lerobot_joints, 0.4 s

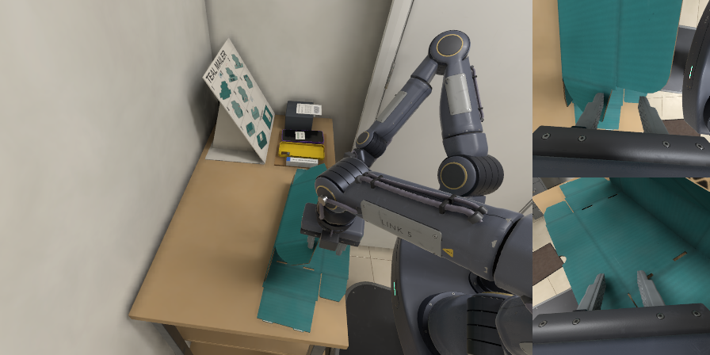R joints 53 34 44 133 43 12 -127, 381 -111 17, 32 71 -63, 91 -42 -1, 45. L joints 1 13 25 110 -19 63 -54, 375 113 145, 1 -14 -99, -100 -5 0, 50. Torso joints 420. Base. Camera 387 474 680, 23 -68 -70, -95 -33 0
{"right_j1.pos": 53.0, "right_j2.pos": 34.3, "right_j3.pos": 44.2, "right_j4.pos": 133.3, "right_j5.pos": 42.9, "right_j6.pos": 12.5, "right_j7.pos": -126.7, "right_grip.pos": 41, "left_j1.pos": 1.1, "left_j2.pos": 13.2, "left_j3.pos": 25.4, "left_j4.pos": 110.2, "left_j5.pos": -18.7, "left_j6.pos": 63.5, "left_j7.pos": -54.0, "left_grip.pos": 45, "t1.pos": 420.0, "forward.pos": 0.0, "left.pos": 0.0, "turn_left.pos": 0.0}

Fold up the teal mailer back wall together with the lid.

{"right_j1.pos": 52.3, "right_j2.pos": 35.3, "right_j3.pos": 43.7, "right_j4.pos": 133.7, "right_j5.pos": 42.6, "right_j6.pos": 9.8, "right_j7.pos": -127.3, "right_grip.pos": 41, "left_j1.pos": 1.1, "left_j2.pos": 12.1, "left_j3.pos": 25.3, "left_j4.pos": 115.8, "left_j5.pos": -18.8, "left_j6.pos": 59.3, "left_j7.pos": -52.6, "left_grip.pos": 45, "t1.pos": 418.9, "forward.pos": 0.0, "left.pos": 0.0, "turn_left.pos": 0.0}
